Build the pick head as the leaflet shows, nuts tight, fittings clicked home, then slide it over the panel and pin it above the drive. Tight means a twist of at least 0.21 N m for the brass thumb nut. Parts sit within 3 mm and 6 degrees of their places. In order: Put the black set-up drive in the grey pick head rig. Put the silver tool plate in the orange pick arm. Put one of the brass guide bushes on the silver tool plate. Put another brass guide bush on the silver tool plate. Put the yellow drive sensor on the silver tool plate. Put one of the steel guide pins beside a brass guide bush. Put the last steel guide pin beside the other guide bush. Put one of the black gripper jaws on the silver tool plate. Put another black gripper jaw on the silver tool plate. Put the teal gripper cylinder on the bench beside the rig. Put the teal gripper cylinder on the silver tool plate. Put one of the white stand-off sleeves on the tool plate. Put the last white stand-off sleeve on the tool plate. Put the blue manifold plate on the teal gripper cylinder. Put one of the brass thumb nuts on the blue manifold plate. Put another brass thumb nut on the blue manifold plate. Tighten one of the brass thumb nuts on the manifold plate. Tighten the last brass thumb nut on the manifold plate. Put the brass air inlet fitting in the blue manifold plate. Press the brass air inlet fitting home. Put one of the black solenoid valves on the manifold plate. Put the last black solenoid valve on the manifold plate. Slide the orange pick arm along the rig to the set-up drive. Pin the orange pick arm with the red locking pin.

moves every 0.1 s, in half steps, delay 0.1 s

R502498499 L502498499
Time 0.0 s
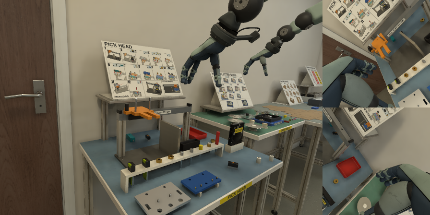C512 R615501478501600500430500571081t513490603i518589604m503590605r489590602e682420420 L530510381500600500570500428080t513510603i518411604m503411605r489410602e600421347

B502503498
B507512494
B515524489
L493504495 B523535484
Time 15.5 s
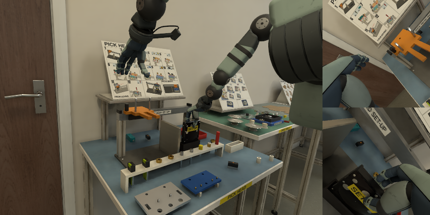C512 R541567466499600500441499581014t512527604i520554605m505554605r492536546e592461429 L482510393500600500558500418080t512531589i518390590m503390591r489389588e546421349

Rt500499500i500501500m500501500 Lt500496504m500505504r500505504
Ri500501500 Lt500497503m500505504r500504503
Rt500500499i500501500m500501500
Rt500499500i500501500m500501500 Lt500498501
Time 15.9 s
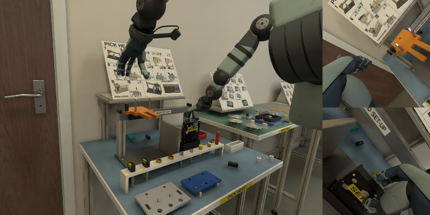C512 R541567466499600500441499581018t512524604i520555605m505555605r492536546e592461429 L482510393500600500558500418080t512527594i518398596m503395596r489395593e546421349

Rt500495500i500505500m500505500 Lm500501500
Rt500493501i500506500m500505500r500499504 Lt500495503i500504502m500502501
Rt500495500i500504500 Lt500499500i500500499m500499500
Rr500499504 Lt500499500i500499499m500499500
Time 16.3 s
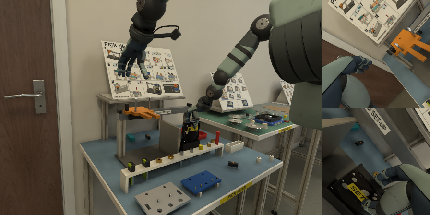C512 R541567466499600500441499581026t512521604i520559605m505559605r492536547e592461429 L482510393500600500558500418080t512525595i518399597m503398597r489397594e546421349

R501488497i500499500r500499505 L505506497i500498499
R501468497 L509522492
R503440498498500501500t500500501r500499504 L518546487
R510416497497498502500 L522570482
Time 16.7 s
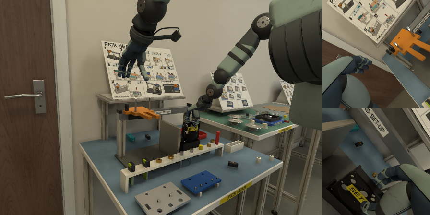C512 R541564466499600500441499581029t512518604i520560605m505561605r492535553e593459428 L482512393500600500558500418080t513524595i518398596m503397597r489397594e546422349

R525402495492492507500 L525588479
R542400492486484515500 L525596476501500502500
R557404490480476521500 L525598476
R565408488476470526500 L526598478
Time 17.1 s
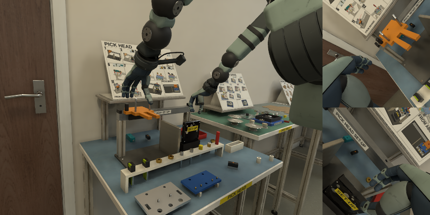C512 R546543464493599493435501576029t512518605i520560605m505561605r492534555e612440429 L487532388500600500558500418080t513524595i518398596m503397597r489397594e535428356

R566410487472466528500 L525598476501502502500
R565410488468464525500 L524598474
R561410490467466524500 L526598473
R557408490468468521500 L528600472501500502500
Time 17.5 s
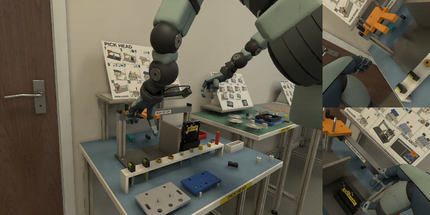C512 R558527462480594473421501561029t512518605i520560605m505561605r492534555e634435434 L491550384499600501557501418080t513524595i518398596m503397597r489397594e522437360

R551416491474474515500 L530596471e427598522
R543426491481480511500 L533596474503500501500e428606516
R533442493486486508500e549512504 L539592475503500501500e436612509
R522460494490490506500 L544588477e449618504
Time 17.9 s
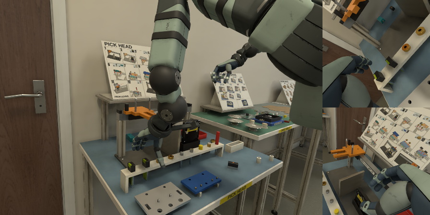C512 R568509459477585453411500545029t512518605i520560605m505561605r492534555e654436435 L498571378498600501558502418080t513524595i518398596m503397597r489397594e506456364

R514478496 L544578481
L540566486501500502500
L530550492
L519534493
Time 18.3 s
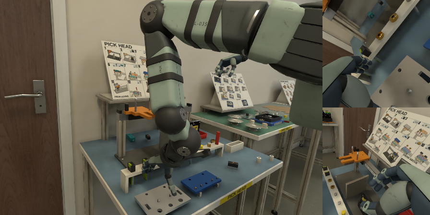C512 R571503459477582448409500541029t512518605i520560605m505561605r492534555e659437435 L506587375498600502558503418080t513524595i518398596m503397597r489397594e498478366

L511518496
hold
L502500499
hold
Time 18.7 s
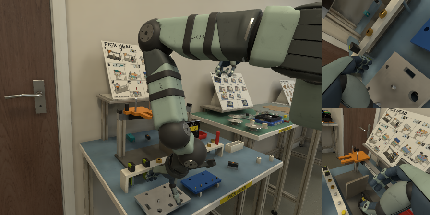C512 R571504459477582448409500541029t512518605i520560605m505561605r492534555e659437435 L509592374497600502558503418080t513524595i518398596m503397597r489397594e498485366

L501500497
hold
hold
R498498497
hold
